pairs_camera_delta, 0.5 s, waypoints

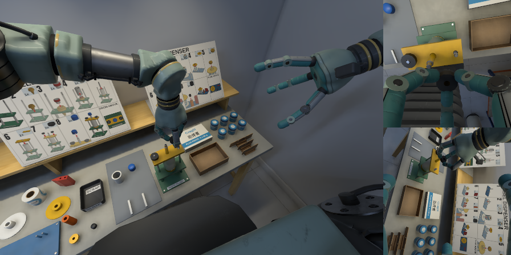R 202 -85 387, -79 32 52, -16 -93 32, 142, tips 0 -82 147, 71 41 147, -71 41 147. L -61 38 524, 0 68 73, 64 -56 52, 24, tips 0 20 146, 17 -10 146, -17 -10 146. Base. Camera 1499, 0 -68 -73

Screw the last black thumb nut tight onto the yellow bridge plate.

R: position x=-1 y=+0 z=+0 rotation rx=+0.1 ry=+0.0 rz=+0.0 | L: position x=+12 y=+16 z=+49 rotation rx=+0.3 ry=-7.7 rz=-8.0 grip=-15 thumb thumb_x=+0 thumb_y=-11 thumb_z=-5 index index_x=-15 index_y=+8 index_z=-8 middle middle_x=+15 middle_y=+8 middle_z=-8 | base forward=+0 left=+0 turn_left=+0.0
